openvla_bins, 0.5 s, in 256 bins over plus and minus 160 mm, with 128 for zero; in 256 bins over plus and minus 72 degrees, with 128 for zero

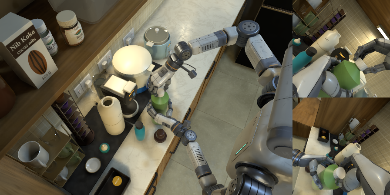R 65 -26 987, 2 54 84, -88 41 -24, 27, tips 15 27 124, 22 70 126, 4 67 125, -13 63 121, -28 65 110. L 66 22 1048, -11 -84 54, 99 -9 6, 76, tips 15 -2 124, 21 -92 125, 4 -93 125, -12 -92 122, -28 -90 109. Camera 1087, -2 -54 -84

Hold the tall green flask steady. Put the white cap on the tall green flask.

129 128 128 129 144 150 32 128 128 128 128 128 128 128 128 128 128 128 128 128 128 128 128 128 128 128 128 128 162 129 128 129 128 128 128 128 128 128 128 128 128 128 127 127
